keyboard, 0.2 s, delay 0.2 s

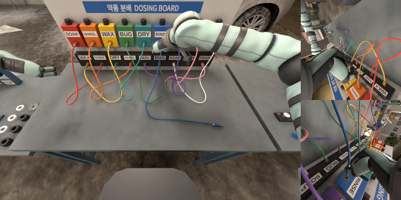R 53 283 490, 20 58 79, -96 26 6, 5, tips 15 33 104, 15 51 93, 4 51 107. L -347 253 316, -1 59 80, -95 -27 18, 0, tips 14 -31 91, 15 -47 91, 5 -37 62. Base. Head 0 45. Camera 1328, 0 81 58, 100 0 0

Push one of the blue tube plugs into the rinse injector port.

R> w1 x5
